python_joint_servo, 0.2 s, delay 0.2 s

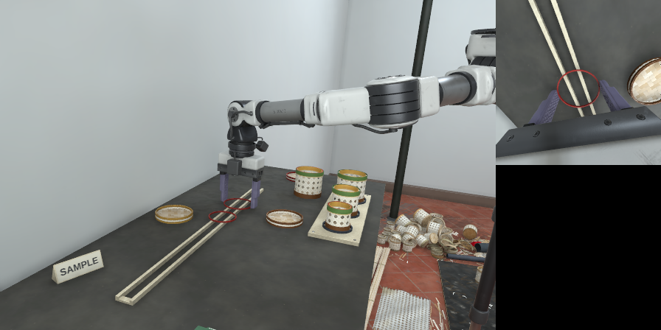R joints -60 83 99 83 96 80 71, 786 177 21, 0 0 -100, -100 9 0, 77. Torso joints 617. Base. Camera 434 1045 357, 35 -90 -25, -93 -37 5
arm.servo_j([-1.046, 1.450, 1.729, 1.456, 1.680, 1.399, 1.232])
arm.gripper.move(0.077)
torso.move(0.617)
base.move(0.000, 0.000, 0.000)

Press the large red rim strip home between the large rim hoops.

arm.servo_j([-1.068, 1.475, 1.716, 1.517, 1.665, 1.419, 1.199])
arm.gripper.move(0.074)
